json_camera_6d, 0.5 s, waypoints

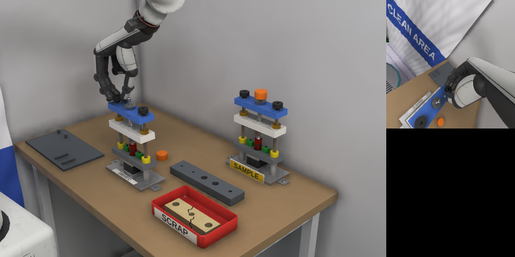R -191 -89 1219, 0 91 41, -87 -20 45, 14, tips 20 49 176, 34 85 178, 8 83 177, -14 57 89, -30 56 80. Base. Camera 651, -1 -91 -42
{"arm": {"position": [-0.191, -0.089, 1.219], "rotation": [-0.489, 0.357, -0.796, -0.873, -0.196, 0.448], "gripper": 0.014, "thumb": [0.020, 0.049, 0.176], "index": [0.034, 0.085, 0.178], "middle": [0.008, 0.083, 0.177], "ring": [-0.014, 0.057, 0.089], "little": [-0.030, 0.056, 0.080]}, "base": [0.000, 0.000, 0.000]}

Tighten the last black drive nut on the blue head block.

{"arm": {"position": [-0.193, -0.089, 1.216], "rotation": [-0.988, 0.078, -0.135, -0.155, -0.412, 0.898], "gripper": 0.001, "thumb": [0.025, 0.069, 0.169], "index": [0.032, 0.074, 0.174], "middle": [0.009, 0.073, 0.173], "ring": [-0.014, 0.058, 0.082], "little": [-0.030, 0.058, 0.075]}, "base": [0.000, 0.000, 0.000]}
